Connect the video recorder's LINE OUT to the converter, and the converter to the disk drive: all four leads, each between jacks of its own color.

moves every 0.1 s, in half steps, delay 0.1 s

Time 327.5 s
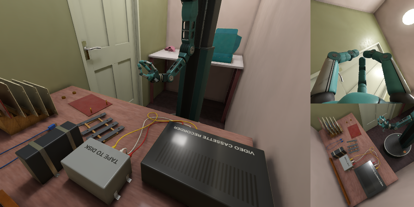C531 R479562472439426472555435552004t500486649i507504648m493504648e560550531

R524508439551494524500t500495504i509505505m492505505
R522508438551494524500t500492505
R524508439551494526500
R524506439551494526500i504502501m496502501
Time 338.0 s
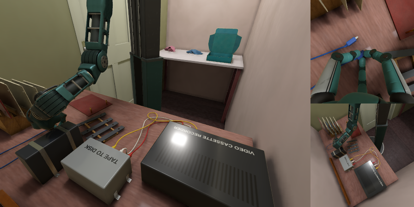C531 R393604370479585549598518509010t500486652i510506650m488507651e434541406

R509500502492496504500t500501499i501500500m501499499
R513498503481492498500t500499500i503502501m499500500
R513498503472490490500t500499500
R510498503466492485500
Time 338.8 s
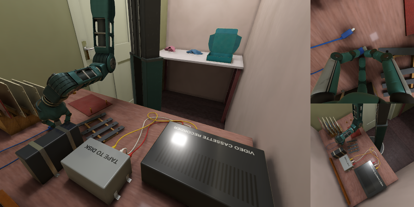C531 R398604370490599514599508512013t500484652i512507651m487507651e437549428

R504498498486498489500
hold
hold
hold
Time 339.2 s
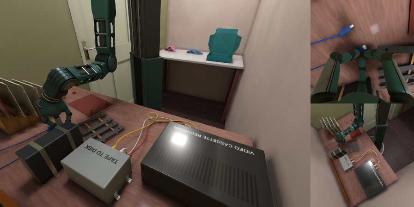C531 R398604369495600508599504513014t500484652i512507651m487507651e437549431

R500502500
R503504500
hold
hold
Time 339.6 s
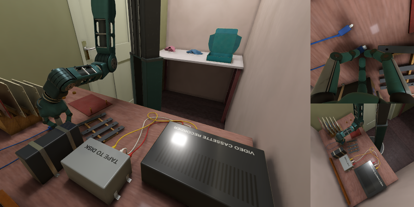C531 R399604369495600508599504513014t500483652i512507651m487507651e437549431

hold
R496500502487500500500
R491500505476500498500
R488500505476500498500
R490500502482498500500
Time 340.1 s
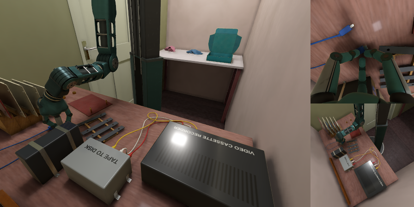C531 R397604370496600496599504512014t500484652i512507651m487507651e439550437

R493502502
R496502499t500498500i503501500m497501500
R495500493507500498500
R495498491512500495500i503502501
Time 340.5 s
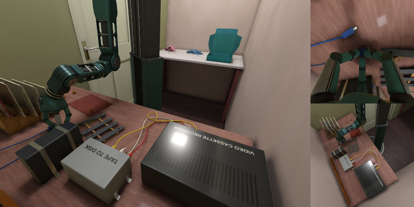C531 R396604369496600492599505513017t500482652i513508650m486508651e439550438

R495498493509502495500t500499500
Rt500499500i502501501m499501500
R500498500502500501500m499501501
hold
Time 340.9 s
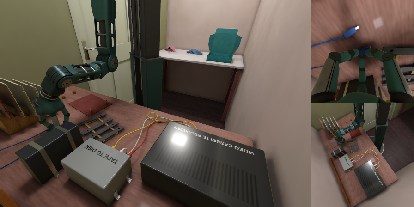C531 R395604369498600497599502513020t500481652i516509651m484509651e438550434

hold
Rt500499500m499500500
R498502499501498498500t500497501i503502501m497502500
R497502500508498496500
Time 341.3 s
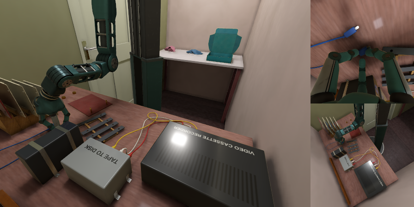C531 R395604368498600497599502513022t500480652i516509652m483510652e437550434

R496504499512498495500t500495500i505503500m496502500
R496506499515498494500i505503501
R496508499519500492500t500498500i505503501
R498508499523500491500i502501500
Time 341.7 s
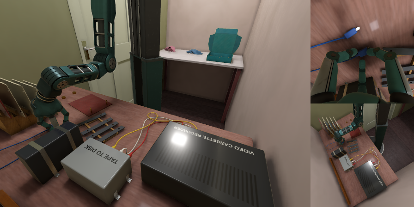C531 R395605369502600507599497514032t500475652i521512652m479512652e435549427

R500508500520500491500
R500504500514500493500i499500500
R500502503511500496500t500501500
R501502506510500498500t500504498i496497498m505497498
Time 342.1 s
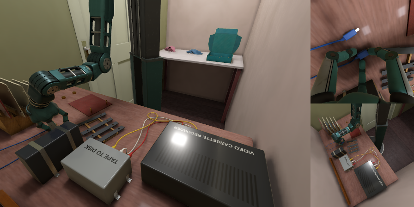C531 R395606369508598520599489513033t500476652i522513652m479512652e432547420

R503502505511500496500t500507497i491495496m509495496
R503502503512500495500t500508497i490494496m511494496
R501500498514500493500m507496497
R500500497514500493500t500502500i496498499m502499500
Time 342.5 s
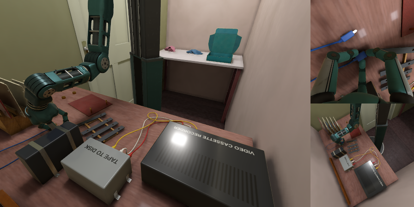C531 R395606370512595530598484512022t500481650i518510651m485509650e430545416

R498500496519500492500m502499499
R497502495527500489500
R497502495531500487500t500502499m504498498
R498502493531500487500t500503499i497498499m506497498
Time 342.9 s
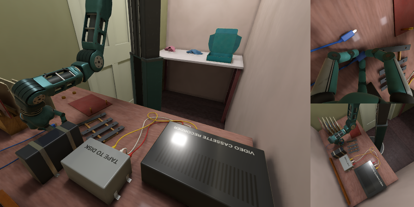C531 R395606370519586548596475508020t500481650i515508650m484509651e425538403

R498504496527500489500
R498502499515500494500t500500501i502501501m503499500
R500502503506500499500t500499501m503499499
Ri502501501
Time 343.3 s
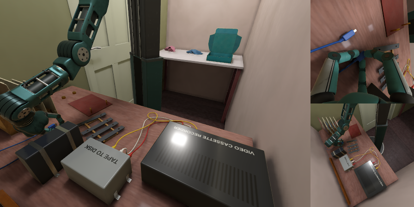C531 R395606369523578558595469504019t500482651i514508650m484509651e421530393

R502502504t500501500i499500500m505498498
Rt500502500i498499499m506497497
Rt500503499i497498498m507497496
Rt500504499i496498498m508496496
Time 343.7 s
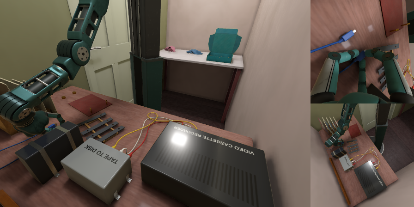C531 R395606369523578559595469504018t500482651i514508650m484509651e421530393

Rt500505498i496498498m509496496
Rt500506498i495497498m510495495
Rt500508496i493496496m513493493
R500504503i492496496m514493493
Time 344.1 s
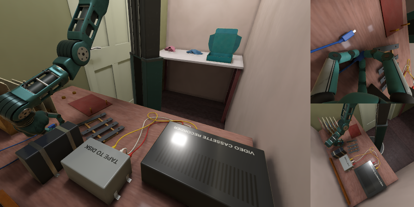C531 R395606369522578559595469504016t500482651i512507649m485509651e421530393

Rt500510496i491495495m515492492
R502502501498502499500m515492492
R502498501494506501500
R503494500489512501500
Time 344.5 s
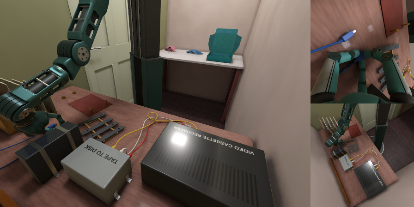C531 R395606369523578558595469503015t500483651i512507649m485509651e421532395

R503486497482522503500
R504480498475528505500
R506476499468532505500
R506472499465536502500
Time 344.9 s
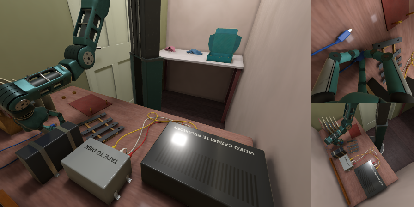C531 R396603368529587540596472492015t500483651i512507649m485509651e423539406

R504468498463536501500
R504464498462534499500i491496495m515493492
R503460500461534497500i491496495m515493492
R501458498461532494500i491496495m515493492
